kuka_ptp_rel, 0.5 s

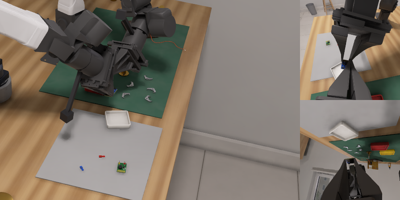R joints 50 0 123 10 76 -32, 310 30 91, 27 71 -66, -96 13 -25, 19. L joints 16 -2 132 28 35 102, 299 62 130, -2 -85 -53, -97 15 -20, 0. Camera 657 -902 813, -20 78 -59, 94 33 12

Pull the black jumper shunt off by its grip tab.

R: PTP_REL {A1 -1.18, A2 1.02, A3 -0.04, A4 2.93, A5 -2.32, A6 -2.91}
R: GRIP(8.8)
L: PTP_REL {A1 -0.75, A2 -0.22, A3 -0.94, A4 2.55, A5 -0.28, A6 -1.58}
